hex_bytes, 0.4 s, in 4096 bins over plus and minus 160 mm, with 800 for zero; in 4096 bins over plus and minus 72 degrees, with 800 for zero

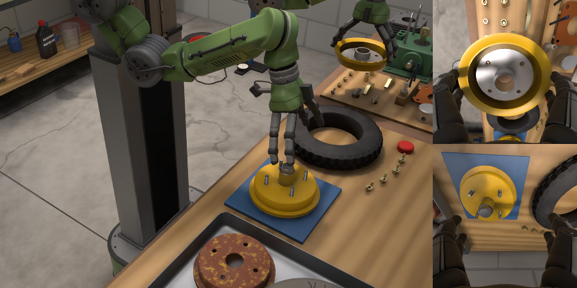R 181 613 805, 27 95 -16, 53 -1 85, 126, tips 19 -81 142, 18 81 142, -18 81 143, -18 -81 142. L 421 593 1209, 0 100 0, 81 0 -58, 126, tips 19 82 141, 18 -83 141, -18 -83 141, -18 82 141. Base. Camera 1566, 0 61 79, 100 0 0

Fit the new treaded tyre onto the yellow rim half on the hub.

7D4C6D8BA80E968845000800800800800800800800800800800800800808807806800800800000800800800800800800800800800800800800800800800
